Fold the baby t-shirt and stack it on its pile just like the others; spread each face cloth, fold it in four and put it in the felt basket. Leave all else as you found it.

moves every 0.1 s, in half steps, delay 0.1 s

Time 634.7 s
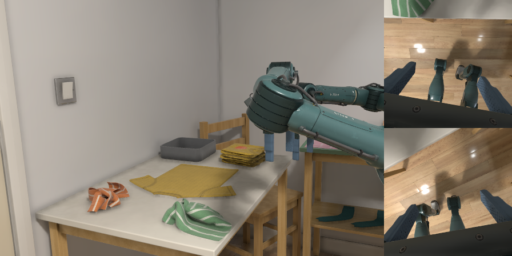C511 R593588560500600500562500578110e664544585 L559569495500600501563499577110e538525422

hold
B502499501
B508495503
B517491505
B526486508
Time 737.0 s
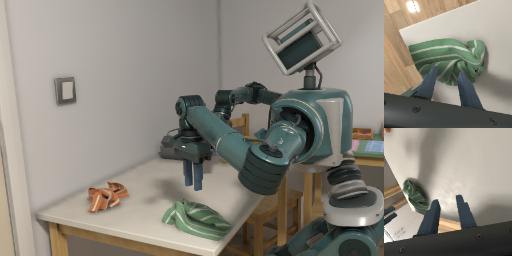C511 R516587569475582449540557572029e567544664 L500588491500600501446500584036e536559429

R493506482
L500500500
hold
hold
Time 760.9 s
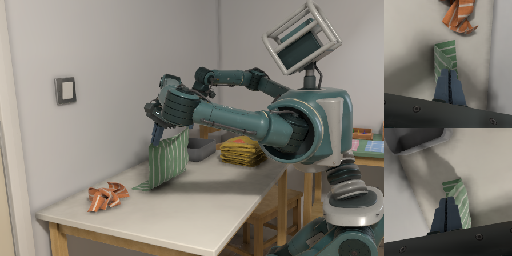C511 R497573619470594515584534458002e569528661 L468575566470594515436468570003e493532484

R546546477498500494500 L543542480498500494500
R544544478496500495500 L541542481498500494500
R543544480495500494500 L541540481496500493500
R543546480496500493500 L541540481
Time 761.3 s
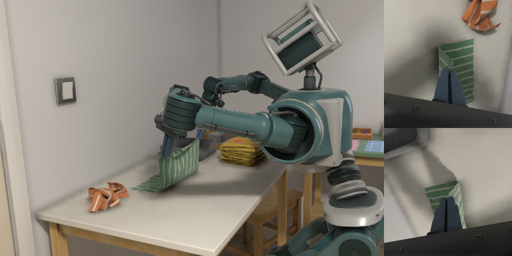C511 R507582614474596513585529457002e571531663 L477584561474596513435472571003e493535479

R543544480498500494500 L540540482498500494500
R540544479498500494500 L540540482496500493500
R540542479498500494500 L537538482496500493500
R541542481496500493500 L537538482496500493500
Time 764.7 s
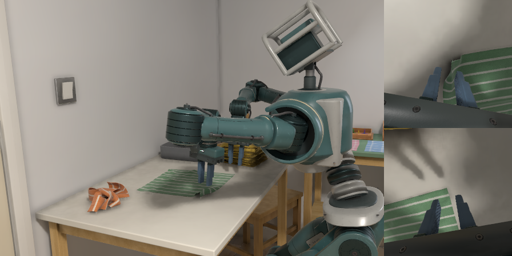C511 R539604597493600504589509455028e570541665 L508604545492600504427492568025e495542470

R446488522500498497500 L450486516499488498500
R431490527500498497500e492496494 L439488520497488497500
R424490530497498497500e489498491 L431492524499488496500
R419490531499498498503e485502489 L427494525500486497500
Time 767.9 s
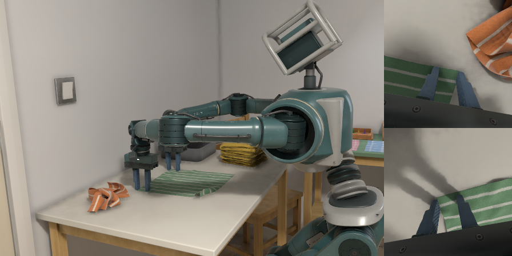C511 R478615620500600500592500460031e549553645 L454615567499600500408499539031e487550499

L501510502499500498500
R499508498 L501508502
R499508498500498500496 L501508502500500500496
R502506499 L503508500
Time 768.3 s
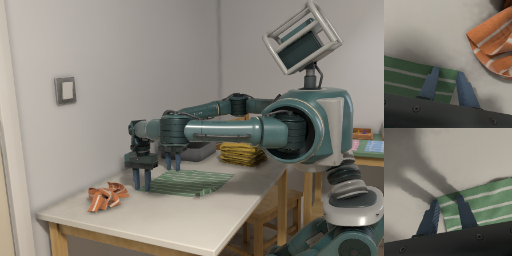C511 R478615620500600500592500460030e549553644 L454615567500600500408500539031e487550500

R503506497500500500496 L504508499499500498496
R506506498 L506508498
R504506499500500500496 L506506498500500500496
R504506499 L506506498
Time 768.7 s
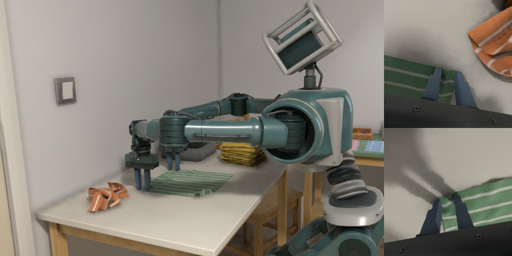C511 R479615620500600500592500461020e550553645 L455615567500600500408500539020e487550499

R504506499500500500497 L505508496499500498497
R506506498 L506508498
R504506499499500498496 L506506498499500498496
R504506499 L506508498
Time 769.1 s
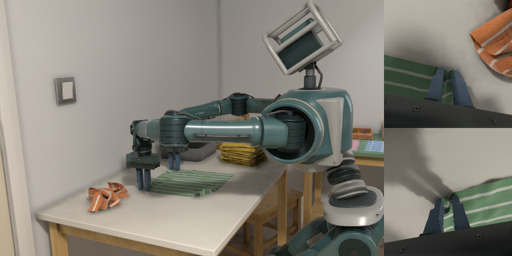C511 R480615619499600500592501461013e550553646 L456615566500600500408500539013e487550499

R504506499500500500494 L505508496500500500494
R507506499502500499494 L506506495500500500494
L503508497
L502508499499500498495
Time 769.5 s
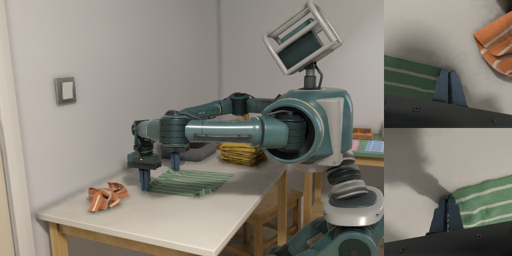C511 R480615619500600501592500460004e550553647 L457615566499600500408499540003e487550497

R502508499
L502506499
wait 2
R506496498 L504498499
R510486497500500500500 L507488496500500500500
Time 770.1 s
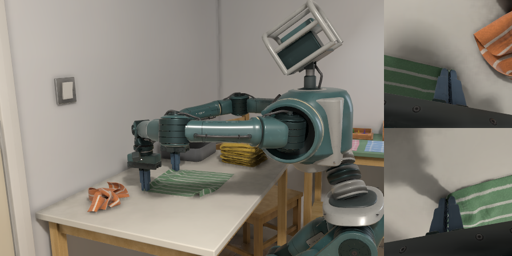C511 R480615619500600501592500460004e550553646 L457615566499600500408499539002e487550497

R510476497498500501495 L512478495
R512470495 L512472495
R513470494501500502500 L513472494
R515470493 L516472494501500502500
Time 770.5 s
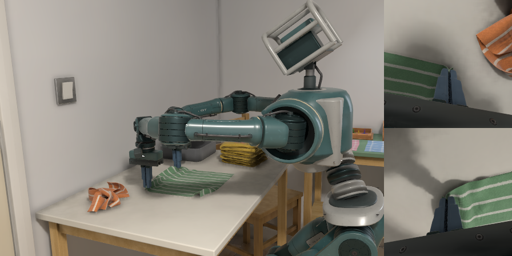C511 R483610618499600500592501460002e553549649 L459610565499600500408499539002e488547495

R519472492 L519472492
R522470492 L521472490
R525470489501500502500 L524470491501500502500
R527468488 L528468490
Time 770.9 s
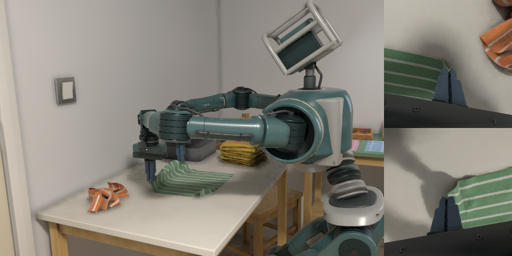C511 R487605616499600501592502460002e554547651 L463605563498600500408498539002e488545491

R531466487500500503500 L534468487501500502500
R535468486500500503500 L535468486501498502500
R538470486503500503500 L538470486501500502500
R538472483 L540472485501500502500
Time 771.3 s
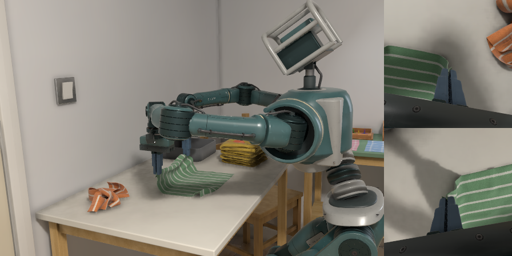C511 R493598614496600502592504460002e558542655 L470598560496600502408496539002e490542486

R538478483501500502500 L540478485501500502500
R538484483500500503500 L540482485501500504500
R538494483500500503500 L540492485
R538500483501500502500 L538500483501500502500
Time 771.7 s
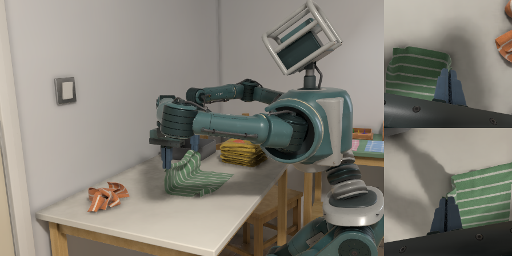C511 R502593610494600503592506461002e562539658 L478593557494600503408493539002e492540480

R538506483501500502500 L540506485501500502500
R538512483501500502500 L540512485501500502500e509496479
R538516486500500503500 L540516485501500502500
R537518485501500504500 L538518486503500503500
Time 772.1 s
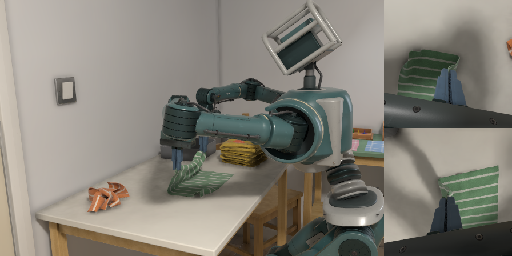C511 R510594606493600504592508461002e565539661 L487594553492600504408491539002e493539476

R537522485 L538520486
R534524484501500502500e505502506 L534522484501500502500
R531524487e505500506 L531524487501500502500
R529522488501500502500 L529524488
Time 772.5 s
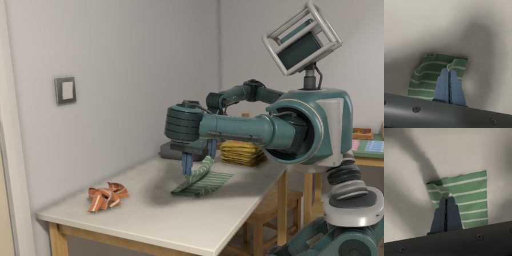C511 R518598603490599505591511461002e567540663 L495598550491599505408489539002e494541472

R525524489501500502500 L526524491501500502500
R521526490 L522524492
R519526492 L519526492
R518528493501500502500 L519526492500500503500
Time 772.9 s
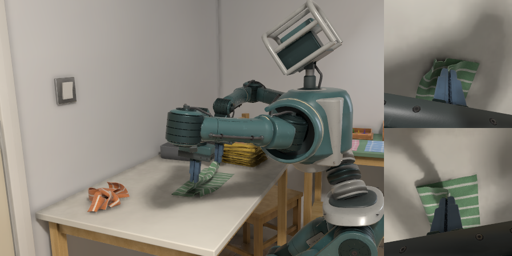C511 R523603601489599505591512461002e567541663 L500603548489599506409488539002e495543470

R518528493 L516526494
R515528493 L515526496
R512528495 L513528494
R510526497 L512524495
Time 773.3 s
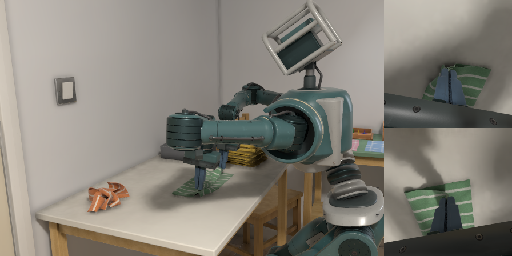C511 R527609599488599506591513461002e566544663 L504609546488599506409487539002e495545470

R506514498500498503500 L506514498
hold
R500500500500500500500 L500500500
hold
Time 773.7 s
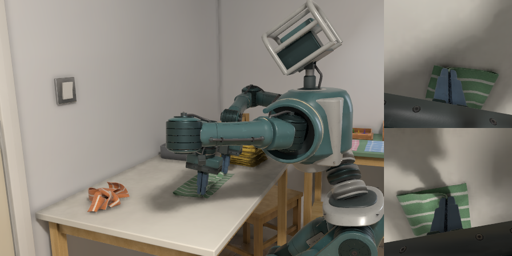C511 R528613599487599506591514462002e566546664 L505612545488599506409487539002e494547469

R500500500500500500510 L500500500500500500510
R498500501500500500506 L500500500500500500506
R498500501500500500506 L500500500500500500506
R498502501
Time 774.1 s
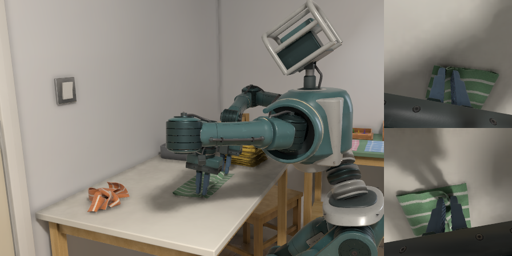C511 R528613599488599506591513461006e566546663 L505612545488599506409487539008e494547469

R498502501500502497509 L499500498500500500508
hold
L500502500500500497500
R503500497497500497500 L503502500499500496500
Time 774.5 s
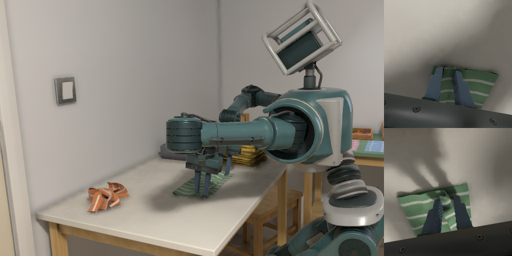C511 R528613599489599506591512461021e566546663 L505612545488599506409487538021e495547469

R509500495498500494500 L506502498498500494503
R515502493498500494500 L513502494496500493500
R521502490498500494503 L519502492496500493500
R524502491496500493500 L522502492496500493500
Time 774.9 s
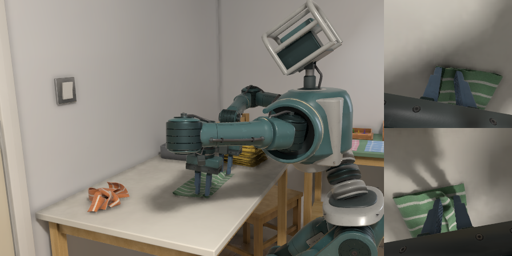C511 R530613598492600505591509460021e566547663 L507613545492600504408491539024e494547469

R524500491496500493500 L522502492495500491500
R524500491496500495500 L524500491495502491500
R525498489496500495500 L522498489495502491500
R521498490498500494500 L519496492495500491500
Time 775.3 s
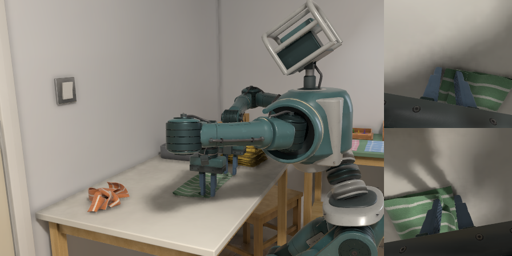C511 R536613596497600501592503460024e566548664 L512613542499600500408499540024e494548469

R515496493498500494500 L513494494497498490500
R510490497 L507490496
R504484499 L502486499499500498503
R500476500 L500478500500500500503e503484500
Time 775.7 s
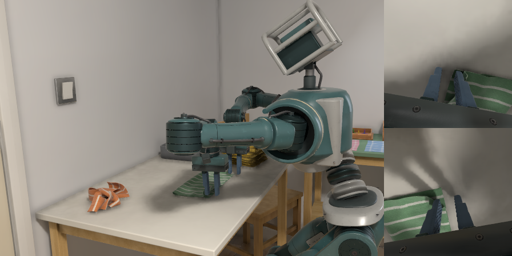C511 R538612594500600500592500460024e566547664 L515612541505600498408505539024e495547469

R500470503e504476499 L498472501500500500500e503480497
R500464503 L496464501
R500462500 L494464502
R500476500 L496478501
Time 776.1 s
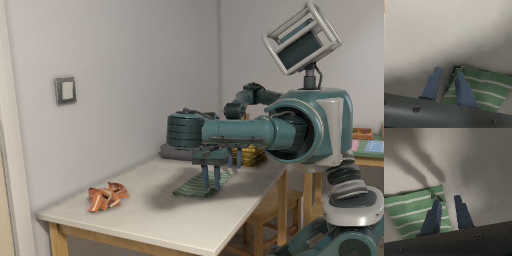C511 R539606595500600500592500460024e567543664 L514606541504600498408505539027e495544469

hold
hold
R500500500 L500500500
hold
R497498497500496500503 L492494494500504500500
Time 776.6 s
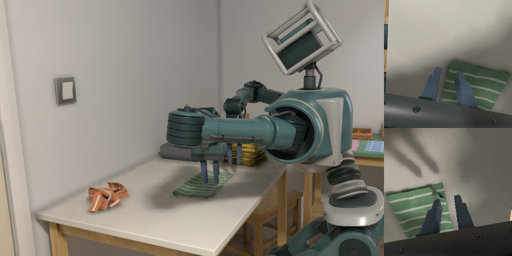C511 R539603595500600500592500460024e568542664 L514603541504600498408505539027e495543469

R491492492500488500500 L479486481501512502500
R485488489500482500500 L470480473501518502500
R483488486500478500500 L464478470501520502500
R483488486500478500500 L460476471501520502500
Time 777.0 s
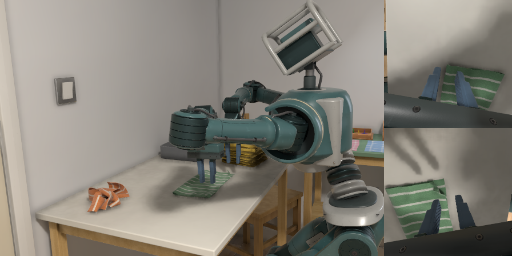C511 R537601593500600500595500467027e566541663 L510600538504600499411504546027e498543464

R481488484500478500500 L458476472501520502500
R479490481500476500500 L457476474500522503500
R478492480500476500500 L455478475500524503500
R476494478500476500500 L454478476501524502500
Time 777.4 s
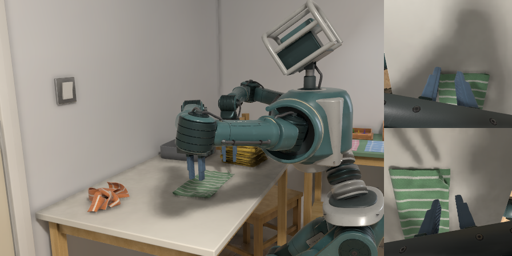C511 R533599590500600500599500484027e563541659 L501595532502600499420502559027e502544457

R475496477500476500500 L452478477501524502500
R475498474500472500500 L449478480501526504500
R473500471500468500500 L446478483500530506500
R469500466500466500503 L443478485500534506500
